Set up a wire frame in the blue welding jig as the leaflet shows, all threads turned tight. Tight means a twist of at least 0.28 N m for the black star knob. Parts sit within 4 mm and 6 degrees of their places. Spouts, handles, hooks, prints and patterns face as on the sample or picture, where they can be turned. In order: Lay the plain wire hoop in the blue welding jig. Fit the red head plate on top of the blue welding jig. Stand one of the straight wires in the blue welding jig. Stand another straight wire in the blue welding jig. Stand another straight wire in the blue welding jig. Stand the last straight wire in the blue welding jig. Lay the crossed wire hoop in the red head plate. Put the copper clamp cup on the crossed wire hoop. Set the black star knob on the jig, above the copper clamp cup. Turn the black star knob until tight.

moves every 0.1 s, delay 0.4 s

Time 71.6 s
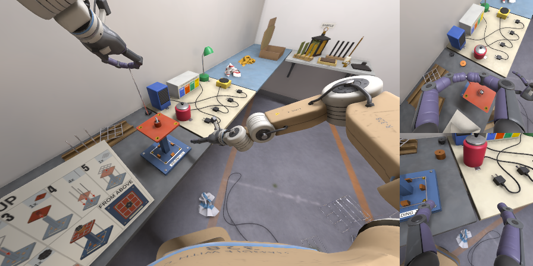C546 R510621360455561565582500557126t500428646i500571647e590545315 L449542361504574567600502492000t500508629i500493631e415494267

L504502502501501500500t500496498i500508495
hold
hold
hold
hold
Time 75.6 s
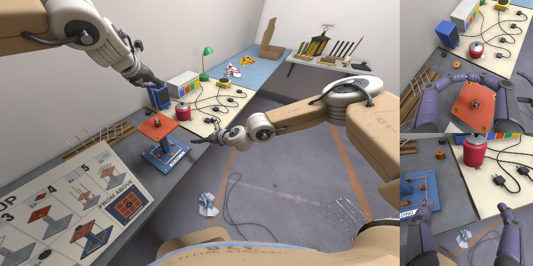C546 R510621360455561565582500557126t500428646i500571647e590545315 L458567368504573568599505489000t500508629i500493630e421507277

L499524498
L500514498
L499505498
L499501498
hold
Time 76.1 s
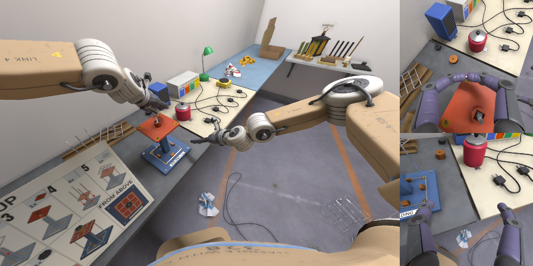C546 R510621360455561565582500557126t500428646i500571647e590545315 L458586367504573568599505489000t500508629i500493630e420516281

hold
hold
hold
L500498499
hold
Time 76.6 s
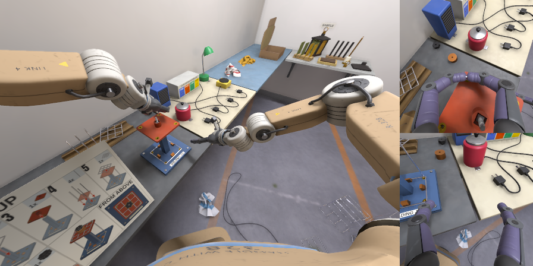C546 R510621360455561565582500557126t500428646i500571647e590545315 L458588367504573568599505489000t500508629i500493630e419518282

L500498499
hold
hold
hold
L499499498
L499500498
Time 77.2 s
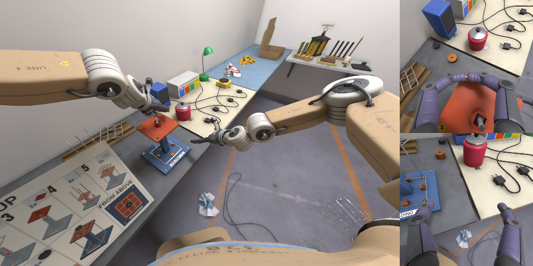C546 R510621360455561565582500557126t500428646i500571647e590545315 L458588367504573568599505489000t500508629i500493630e420518282

L499502498
L499504498501500500500
L499504498
L499504499
L499505499
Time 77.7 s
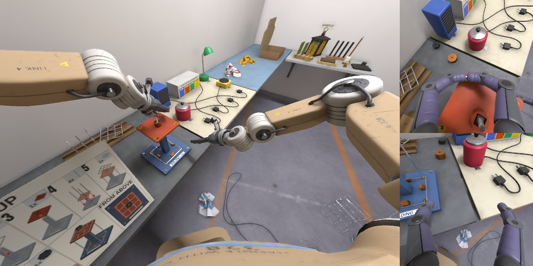C546 R510621360455561565582500557126t500428646i500571647e590545315 L458589367504573568599505489000t500508629i500493630e419518282

L500504498
L500502498t500497498
L500501498t500498499i500503498
Lt500501500i500499500
Lt500503500i500497500
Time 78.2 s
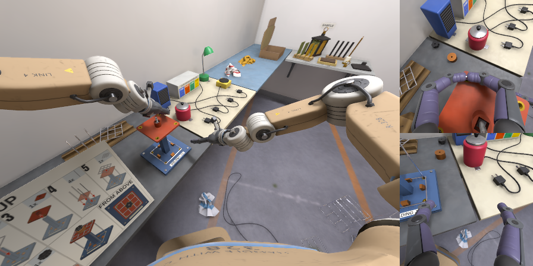C546 R510621360455561565582500557126t500428646i500571647e590545315 L458592368504573568599505489000t500508629i500493630e419520282

Lt500505500i500496500
Lt500507500i500493499
Lt500504500i500494500
Li500496500
hold
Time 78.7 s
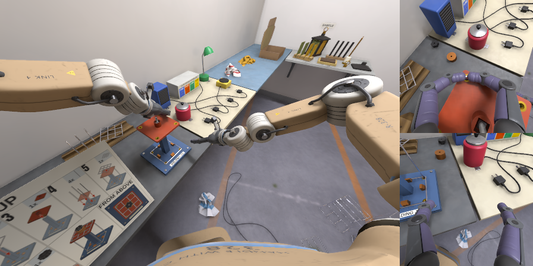C546 R510621360455561565582500557126t500428646i500571647e590545315 L458593367504573568599505489003t500511629i500491631e419521283

hold
hold
hold
hold
L499494498
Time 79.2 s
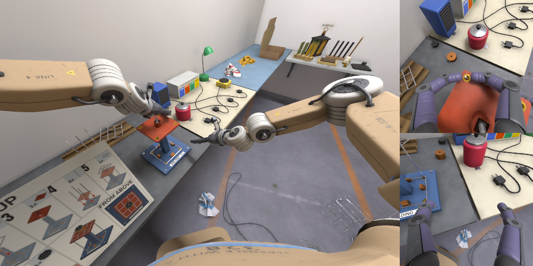C546 R510621360455561565582500557126t500428646i500571647e590545315 L458593367504573568599505489014t500515629i500485630e419521283

L498488498
L493482495500499500500
L485480490
L473482483500497500500
L463488476500496499500
L457494473500495499500
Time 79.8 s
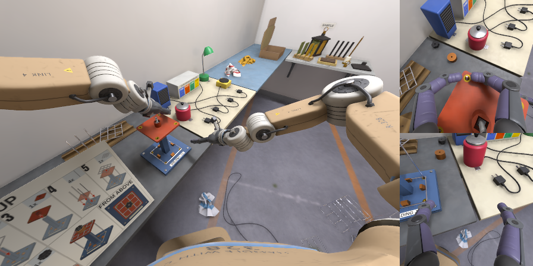C546 R510621360455561565582500557126t500428646i500571647e590545315 L458590367504573569599505489014t500515629i500485630e419520282

L453497471500495499500
L451499470500495499500
L451499470500495499500e462497472
L452499471500495499500
L453498471500495499500
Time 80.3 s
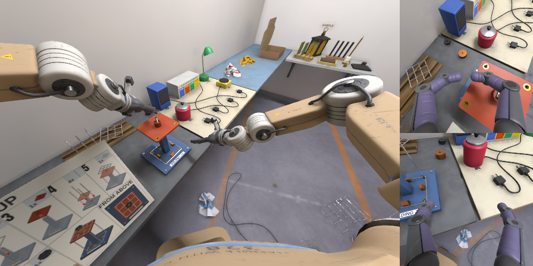C546 R510621360455561565582500557126t500428646i500571647e591545315 L441584357500572569600504496014t500515629i500485630e400513273

L453499471500495500500
L452500470499494500500
L453499471500494499500
L455499472500495499500
L460501475500496500500
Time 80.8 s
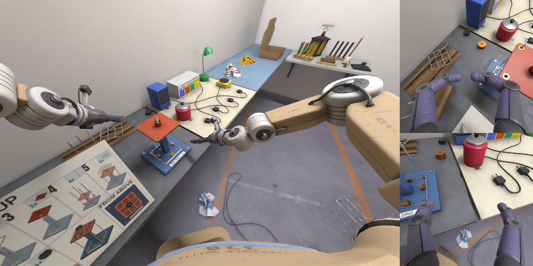C546 R510621360455561565582500557126t500428646i500571647e591545315 L418583344496572570600502503014t500515629i500485630e384513259

L468504479500496500500
L480505487e493507485
L490505493
L497502497
hold
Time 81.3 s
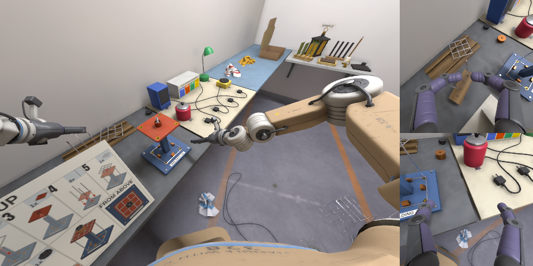C546 R510620360455561565582500557126t500428646i500571647e591545315 L393584330491572569599501513014t500515629i500485630e368519238

hold
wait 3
L502498500
L503498500
hold
hold
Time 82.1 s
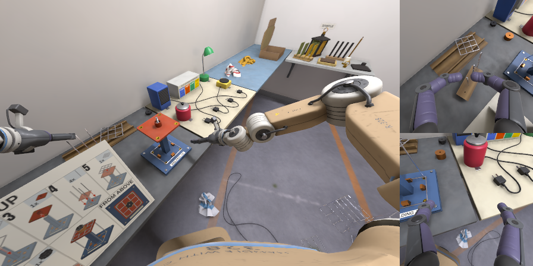C546 R510621360455561565582500557126t500428646i500571647e591545315 L387587326489572569599501515014t500515629i500485630e366522233

hold
L500502499
L500506499
L500510499
L500511499500499500500
L500509499e499509504
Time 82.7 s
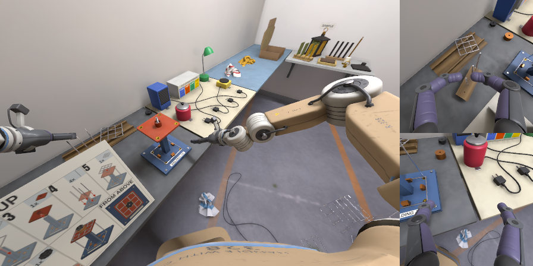C546 R510621360455561565582500557126t500428646i500571647e591545315 L388586326489572569599501515014t500515629i500485630e366522233

L501505499e499508503
L501502499e499507502
Le500502502
hold
hold
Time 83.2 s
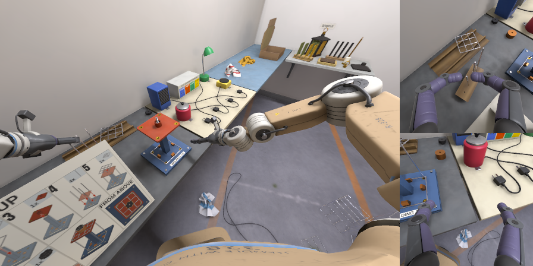C546 R510621360455561565582500557126t500428646i500571647e591545315 L387592326489572568599500516014t500515629i500485630e366525234

Lt500494500i500505500
hold
Li500505500
Lt500497500i500505500
Lt500497501i500505500
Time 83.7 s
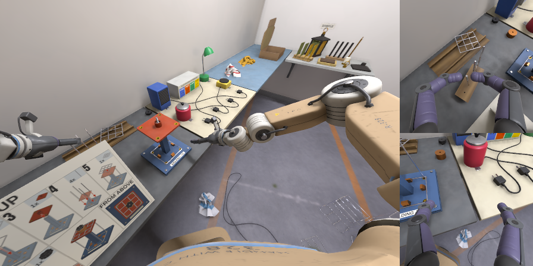C546 R510621360455561565582500557126t500428646i500571647e591545315 L387593326489572569599500516014t500515629i500485630e365527234

Li500505500
Lt500501499i500502498
L501499499t500499497i500505496
Lt500497496i500507494
Li500506496
Lt500496498i500506497
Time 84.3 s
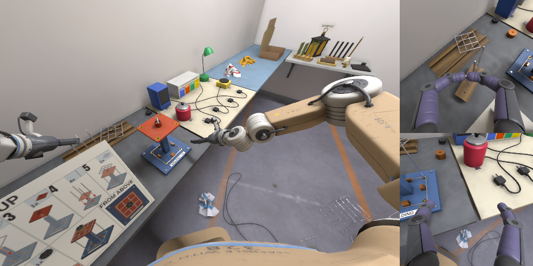C546 R510621360455561565582500557126t500428646i500571647e591545315 L387593326489572569599500516000t500509631i500492632e365527234

hold
Lt500497499i500505498
Lt500498500i500502500
Lt500499500
hold
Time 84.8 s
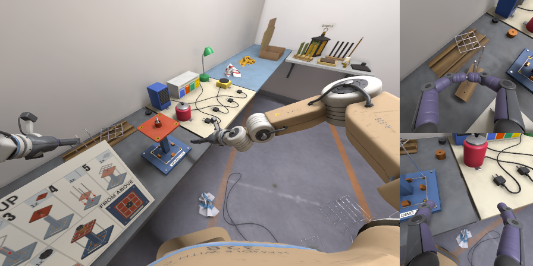C546 R510621360455561565582500557126t500428646i500571647e591545315 L387593326489572569599500516000t500509628i500493629e365527234

L501494499
L501490499
L501484499
L501479499
L503474500
L505469501500501500500
L508464503
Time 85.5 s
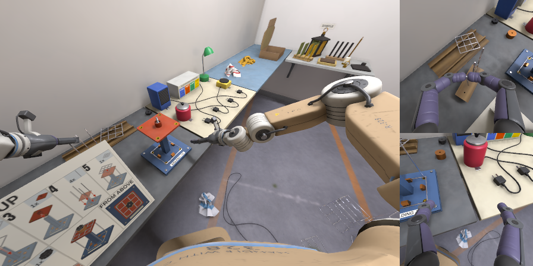C546 R510621360455561565582500557126t500428646i500571647e591545315 L387591326489572569599500516000t500509629i500492631e365526234

L512460504500502500500
L517459506500502500500
L521458508500503500500e516472513
L527460509500503501500
L531463510500504501500
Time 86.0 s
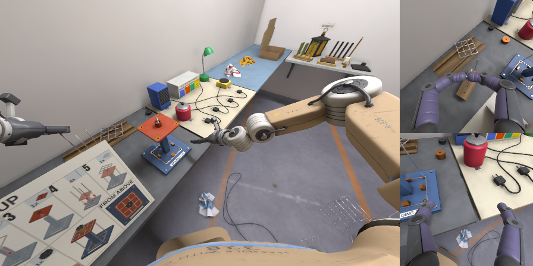C546 R510621360455561565582500557126t500428646i500571647e591545315 L389578327490572569599500514000t500509629i500492631e367520234

L537467513500505500500
L540472515500505500500
L543477515500505501500
L544481515501506501500
L545486515501506500500
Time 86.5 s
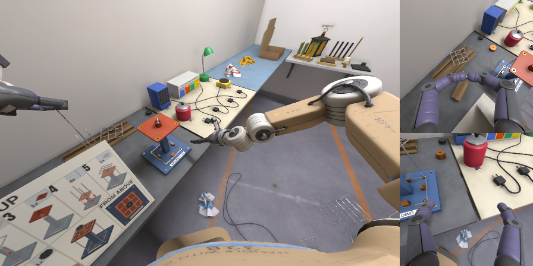C546 R510621360455561565582500557126t500428646i500571647e591545315 L400557332493572569600501509000t500509629i500492631e374507239

L544490515501506500500
L542494515500506500500e528491520
L536496513500505500500
L530497510501504500500
L525498507501504500500
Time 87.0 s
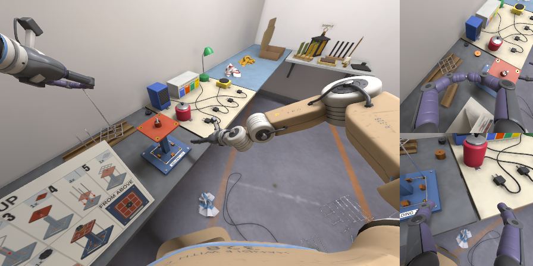C546 R510621360455561565582500557126t500428646i500571647e590545315 L423547340500572570600501499000t500509629i500492631e388498251

L517499505
L512499503500502500500t500498499i500504498
L506498501
L502498499501501500500
Lt500497499
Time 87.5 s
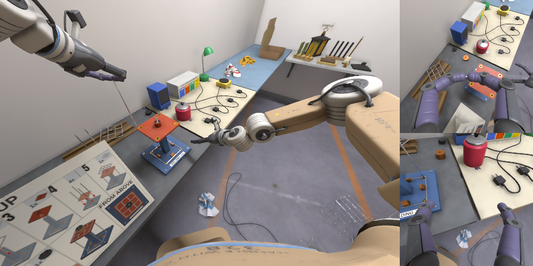C546 R510621360455561565582500557126t500428646i500571647e590545315 L441545347505572570600502491000t500509629i500492631e400494259

hold
hold
hold
L499499498
hold
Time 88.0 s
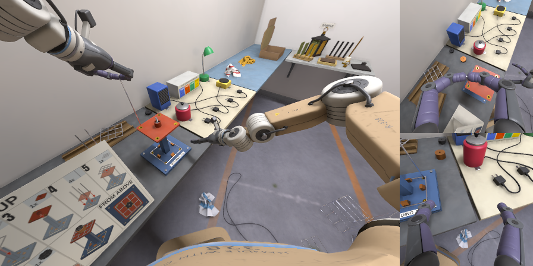C546 R510621360455561565582500557126t500428646i500571647e590545315 L444545348506571570599502489000t500509629i500493631e402494260

L499499498
L499499498
hold
hold
L500500498500500501500
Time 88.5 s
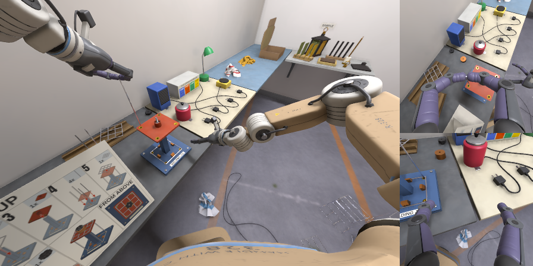C546 R510621360455561565582500557126t500428646i500571647e590545315 L444545348507571570599502488000t500509630i500492631e402494260

L500501498500500502500
L499502497501500502500
L499502497501500502500
hold
hold
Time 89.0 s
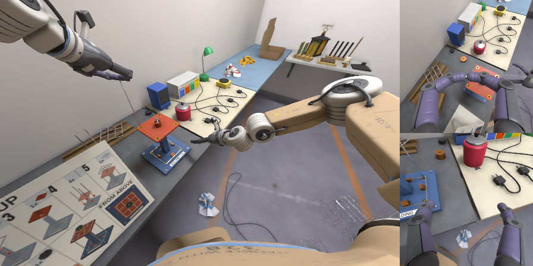C546 R510621360455561565582500557126t500428646i500571647e591545315 L444545348506571570599503488000t500509630i500492631e402494260

hold
L500500498
hold
L500502499
L500503499
